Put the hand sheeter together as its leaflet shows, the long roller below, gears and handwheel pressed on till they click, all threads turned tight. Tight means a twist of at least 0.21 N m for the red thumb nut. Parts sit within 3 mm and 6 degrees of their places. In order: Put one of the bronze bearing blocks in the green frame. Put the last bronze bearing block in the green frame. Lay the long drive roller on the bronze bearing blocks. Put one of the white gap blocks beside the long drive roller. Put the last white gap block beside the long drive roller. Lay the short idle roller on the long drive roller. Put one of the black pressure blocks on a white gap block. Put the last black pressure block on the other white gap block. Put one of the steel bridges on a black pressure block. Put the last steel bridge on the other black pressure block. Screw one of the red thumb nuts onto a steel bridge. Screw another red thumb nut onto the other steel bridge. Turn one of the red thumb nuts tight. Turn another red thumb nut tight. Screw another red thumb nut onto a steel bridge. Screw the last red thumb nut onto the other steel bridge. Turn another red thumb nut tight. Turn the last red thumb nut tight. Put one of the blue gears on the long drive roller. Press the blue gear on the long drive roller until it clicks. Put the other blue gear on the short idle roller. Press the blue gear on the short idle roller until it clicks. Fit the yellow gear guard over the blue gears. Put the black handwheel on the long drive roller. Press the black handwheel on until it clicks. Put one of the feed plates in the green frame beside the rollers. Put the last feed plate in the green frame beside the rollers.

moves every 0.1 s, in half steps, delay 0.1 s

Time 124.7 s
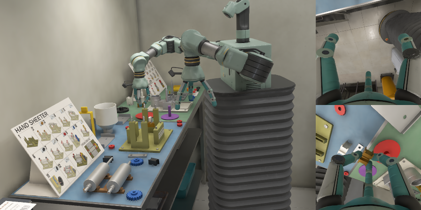C516 R465637740499600499520501598020t500475648i511509646m489509647e512564794 L526598594500600500492500600142t500582647i571459647m429459647e576559549

R509508473
hold
R502498501
hold
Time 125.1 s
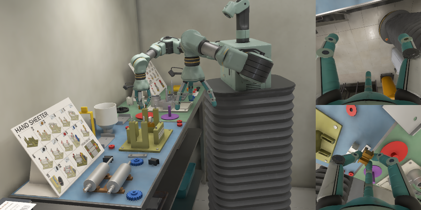C516 R466638735500600499519501598020t500475648i511509646m489509647e509564790 L526598594500600500492500600142t500582647i571459647m429459647e576559549

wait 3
R503498503
R502498505
hold
hold
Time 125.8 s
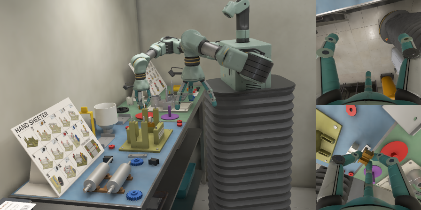C516 R466638735500600499519501598020t500475648i511509646m489509647e509565790 L526598594500600500492500600142t500582647i571459647m429459647e576559549

hold
hold
B502507496
B506519490
B510533484
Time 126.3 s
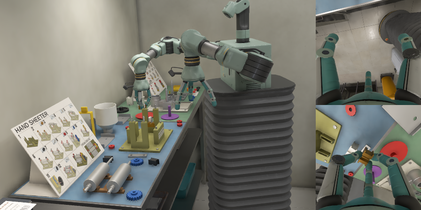C516 R466639735499600499519501598020t500475648i511509646m489509647e509565789 L525598594500600500492500600142t500582647i571459647m429459647e575559548

B513543479
B515551474
B517555472
B517556472
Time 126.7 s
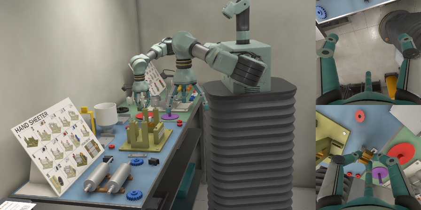C516 R465639725500600499525501597020t500475648i511509646m489509647e511565777 L515599581500600500498500600142t500582647i571459647m429459647e563559532

B516551474
B514544477
B510534483
B506521489
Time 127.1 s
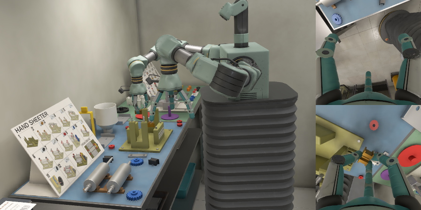C516 R462638712500600500533501595020t500475648i511509646m489509647e513565762 L501599564500600500506500600142t500582647i571459647m429459647e544559513

B502508496
hold
hold
hold
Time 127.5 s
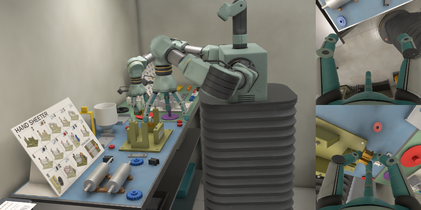C516 R462639710499600499534501594020t500475648i511509646m489509647e514565758 L498598562500600500508500600142t500582647i571459647m429459647e540558509

hold
hold
hold
hold
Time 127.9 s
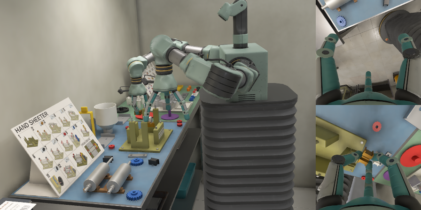C516 R462639710499600499534501594020t500475648i511509646m489509647e514565758 L498599562500600500508500600142t500582647i571459647m429459647e540559509

hold
hold
hold
R502494501 L500500500t500499500i499501500m501500500
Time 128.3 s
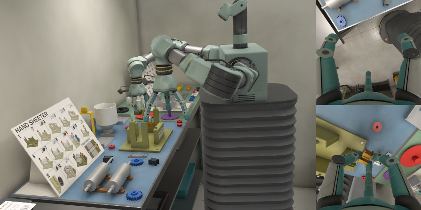C516 R462639710499600499534501594020t500475648i511509646m489509647e514565758 L498598562500600500508500600142t500582647i571459647m429459647e540559509

R503474499 L485508500500494500500t500491500i492505500m508505500
R503448497 L464520503500486500500t500488500i490506500m510506500
R503416486 L442534504500474500500t500489500i490505500m510506500
R504400469500498500500 L427542505500466500500t500492500i491505500m509505500
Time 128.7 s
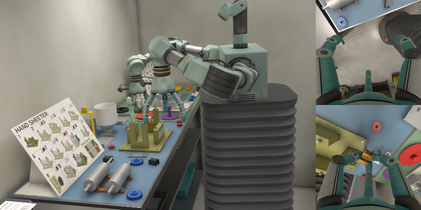C516 R462635710499600499535501594020t500475648i511509646m489509647e514562758 L495600562500600500505500600131t500574647i564463647m436463647e538559509

R505398439500496500500 L419548504499456502500t500494500i490505500m510506500
R507410414500496500500 L417550503499450502500t500495500i490506500m510506500
R510434392500496500500 L417550503499446502500t500495500i491505500m509505500
R510456379500494500500 L419548504499444502500t500493500i496502500m504502500
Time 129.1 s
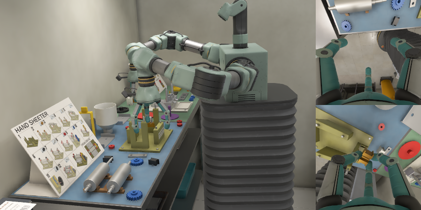C516 R463617701499600499533501594020t500475648i511509646m489509647e512552752 L480609563501600500478500598107t500564647i552470647m448470647e530561514

R510472375 L420546506499442502500t500492500i497502500m503502500
R509480372498494499500 L422546507499442502500t500501500i496503500m504502500
R511482373 L422546505499442502500t500490500i481511498m519511498
R512486371497494501500 L422546505499442502500t500497500i500500499m500500499
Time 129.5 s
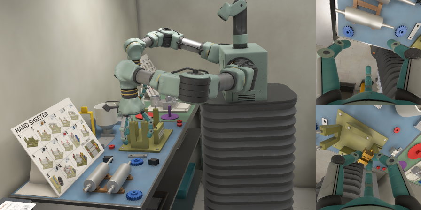C516 R464611677499600499530501595020t500475648i511509646m489509647e504548736 L465619563501600500444501583094t500557647i547473647m453473647e519565520

R511496373 L422544505501442503500t500492499i495503499m505503499
R511510377499496502500 L420546506499444502500t500501499i509495500m491495500
R509536398 L418550505499446502500
R508558423497496501500 L415552507499450502500t500503500
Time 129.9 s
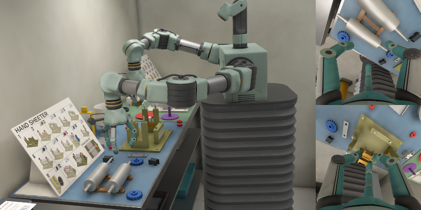C516 R465611653499600499527501596020t500475648i511509646m489509647e498547717 L449628564501600500418501557081t500551646i541477646m459477646e510570528

R507566457 L422554507499456502500
R505554483 L432554507499464502500
R504530500500500500500 L452548506498474504500
R504510502 L472538504498484504500
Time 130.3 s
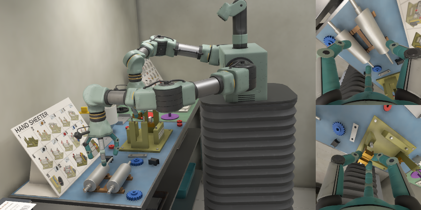C516 R466622642499600498525502597020t500475648i511509646m489509647e495555708 L434639564501600500405501530091t500554646i546473646m454474646e500576539

L491522501
L500508500
hold
hold
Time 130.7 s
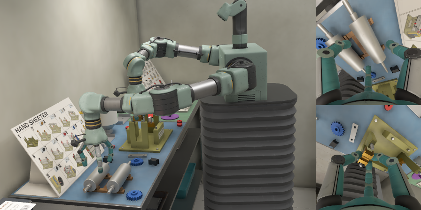C516 R466624642499600499525501597020t500475648i511509646m489509647e495556707 L430644564500600500403500523091t500554646i546473646m454473646e498580543

hold
hold
hold
L505494504
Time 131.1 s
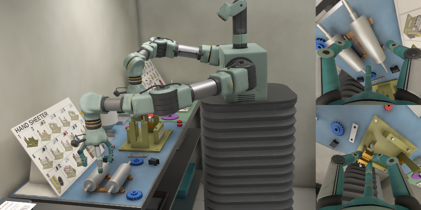C516 R466624642499600499525502597020t500475648i511509646m489509647e495556708 L430644565500600500403500524091t500554646i546473646m454473646e498580543

hold
hold
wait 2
R501500503497500501500
R500504504495498502500
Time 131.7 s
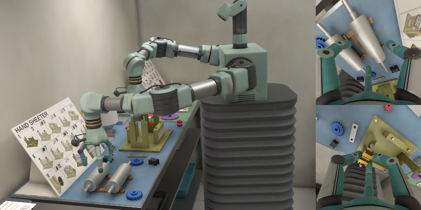C516 R466624642499600499525502597020t500475648i511509646m489509647e495556707 L430644565500600500403500524091t500554646i546473646m454473646e498580543

R500508504
R503508503
R503508503
R504508502
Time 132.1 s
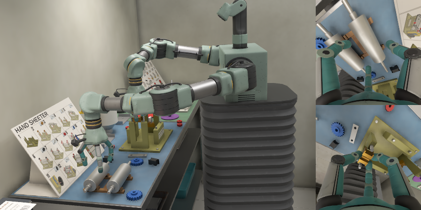C516 R466625642499600496524504597020t500475648i511509646m489509647e494557709 L430644565500600500403500524091t500554646i546473646m454473646e498580543

hold
hold
R503498503
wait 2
R502512501
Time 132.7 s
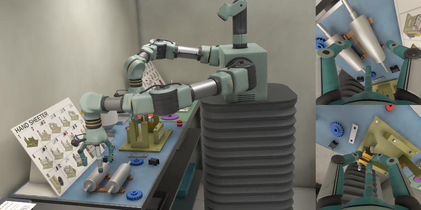C516 R466627642499600496524504597020t500475648i511509646m489509647e494558709 L430644565500600500403500524091t500554646i546473646m454473646e498580543

R502530501
R502550501
R503560503498500499500
R503562503
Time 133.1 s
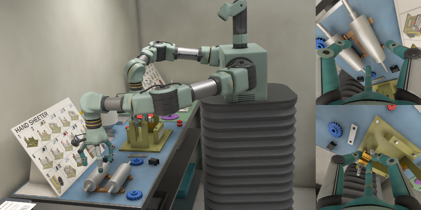C516 R465632642499600496524504597020t500475648i511509646m489509647e494562709 L430644565500600500403500524091t500554646i546473646m454473646e498580543

R503556503
R502544501500500500500
R502530501
R502516501
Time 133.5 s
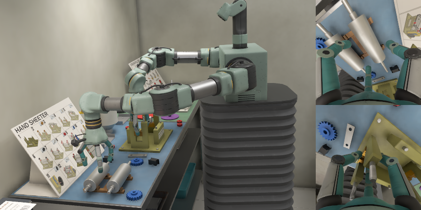C516 R466643642499600496524504597020t500475648i511509646m489509647e493569709 L430644565500600500403500524091t500554646i546473646m454473646e498580543

hold
hold
R503496503
hold
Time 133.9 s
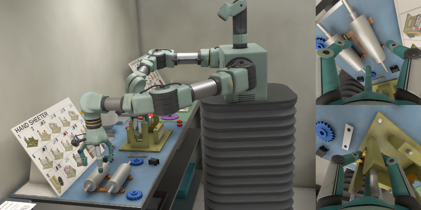C516 R465646642499600496524504597020t500475648i511509646m489509647e493571708 L430644565500600500403500524091t500554646i546473646m454473646e498580543

Rt500488500i509505500m491505500
Rt500484499i508505499m492505499
Rt500486498i508505499m492505499
Rt500488499i510506500m492505500
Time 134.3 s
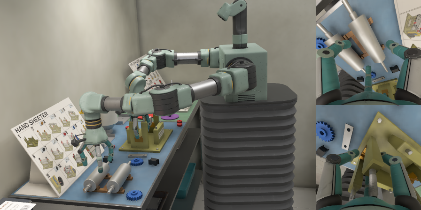C516 R465645643499600496524504597036t500463647i517512645m483512646e493571709 L430644565500600500403500524091t500554646i546473646m454473646e498580543

R504498502t500499500i505501501m496501501
Rt500504501i502499501m499499501
Rt500506501
Rt500504500
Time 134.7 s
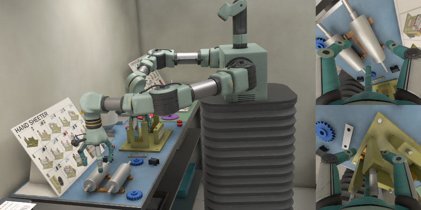C516 R465645642499600496524504597045t500461647i522514646m478513646e493571709 L430644565500600500403500524091t500554646i546473646m454473646e498580543

hold
hold
Rt500501500i500499500 L504512495
L504530491
L504548491501498498500
